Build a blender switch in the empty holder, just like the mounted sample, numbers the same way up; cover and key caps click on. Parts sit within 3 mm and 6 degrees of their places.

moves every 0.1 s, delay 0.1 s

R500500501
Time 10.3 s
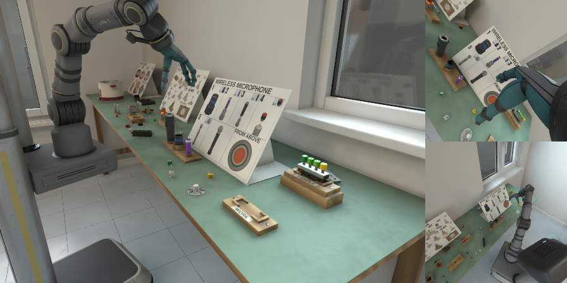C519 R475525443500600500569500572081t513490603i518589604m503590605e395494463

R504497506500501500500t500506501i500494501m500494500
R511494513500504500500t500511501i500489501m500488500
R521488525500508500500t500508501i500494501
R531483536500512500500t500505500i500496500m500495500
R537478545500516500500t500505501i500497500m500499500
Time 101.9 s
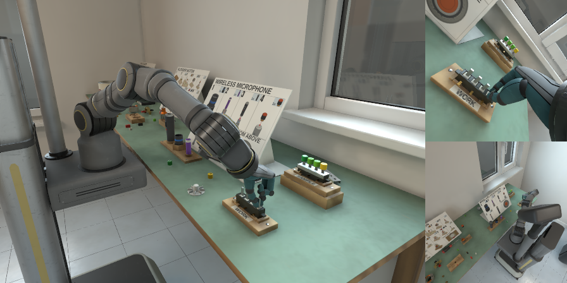C519 R526582379504600504587494550000t514532604i514545605m505538555e454521420

hold
hold
hold
Rt500504499i500497499
R501500500t500501500i500499500
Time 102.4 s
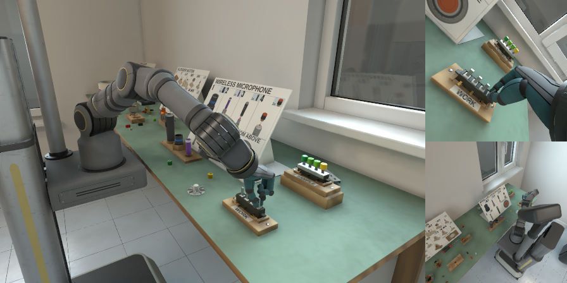C519 R526582379504600504587495550000t514532604i514545605m505538555e454521420

Rt500499500i500501500
Rt500498500i500501500
Rt500497500i500502500
Rt500496500i500503500
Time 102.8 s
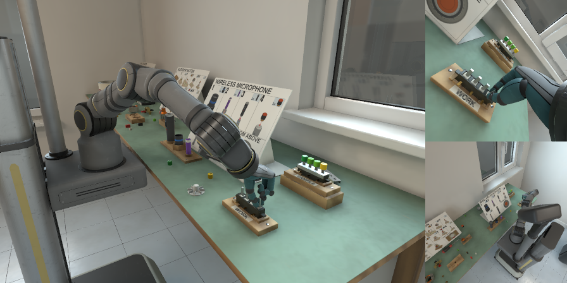C519 R526582379504600504587495550000t514532604i514547606m505538555e454521420

Rt499494500i499505500m500500502
R500499501t499497500m500499503
Rm500500503
hold
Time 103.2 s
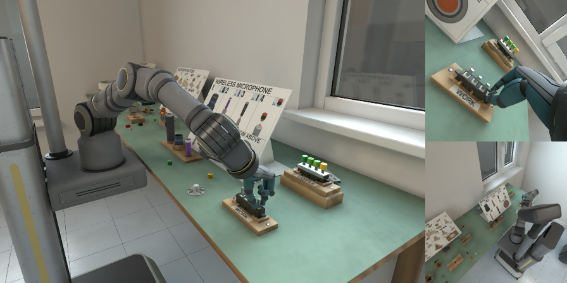C519 R526582379504600504587495550005t513527605i513551606m505537556e454521420

R500494502m500500502
R500483505m500500502
R500468514500501500500
R500456531500502500500m500500502
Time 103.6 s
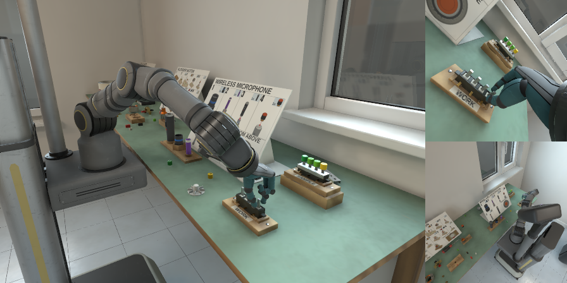C519 R526580380504600504587494550005t513527605i513552606m505537559e453519422

R500451543500503500500t500497500i500503500
R500455547499503500500t500495500i500505500
R500465539500503501500m500500501
R499479524500502501500m500500501
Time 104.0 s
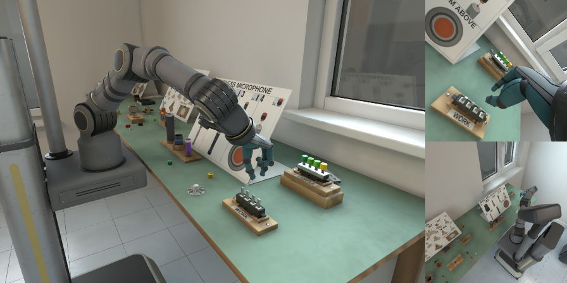C519 R526565392505600503588494547010t513524605i513555606m505537561e448506432

hold
hold
Rm500499501
hold
